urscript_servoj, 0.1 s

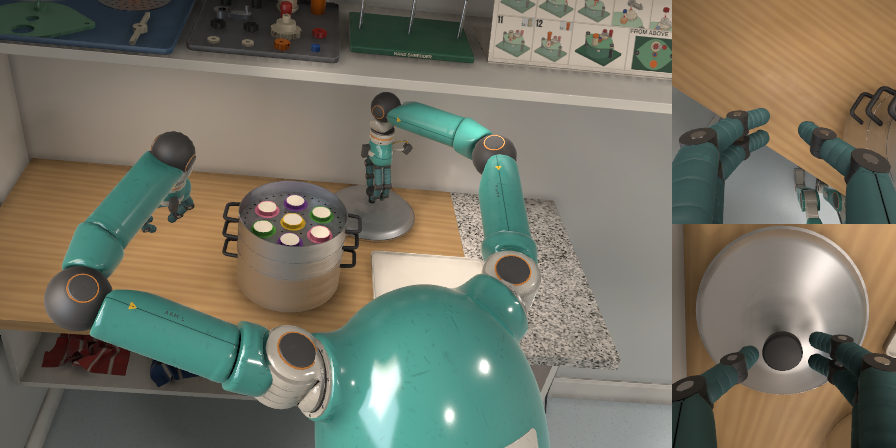R joints 125 64 -99 63 -69 86 37, 632 -309 89, -1 -1 -100, -97 23 1, 46, tips 0 -32 146, 12 31 147, -12 31 147. L joints 131 90 -75 111 -83 88 -39, 527 280 238, 42 0 -91, -1 -100 0, 26, tips 0 22 146, 12 -21 147, -12 -21 147. Torso joints 391. Base. Camera -539 596 1097, 65 -45 -61, -50 -86 10
servoj([2.1806, 1.1130, -1.7300, 1.1034, -1.2041, 1.5063, 0.6377]) # right
rq_move(162) # right
set_thumb([0.000, -0.032, 0.146]) # right
set_index([0.012, 0.031, 0.147]) # right
set_middle([-0.012, 0.031, 0.147]) # right
servoj([2.2849, 1.5701, -1.3156, 1.9296, -1.4420, 1.5429, -0.6850]) # left
rq_move(203) # left
set_thumb([0.000, 0.022, 0.146]) # left
set_index([0.012, -0.021, 0.147]) # left
set_middle([-0.012, -0.021, 0.147]) # left
set_torso([0.391])
set_base([0.000, 0.000, 0.0000])

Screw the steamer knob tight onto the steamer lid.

servoj([2.1641, 1.1171, -1.6968, 1.1104, -1.2290, 1.5140, 0.1846]) # right
rq_move(163) # right
set_thumb([0.000, -0.031, 0.145]) # right
rq_move(202) # left
set_middle([-0.012, -0.022, 0.147]) # left
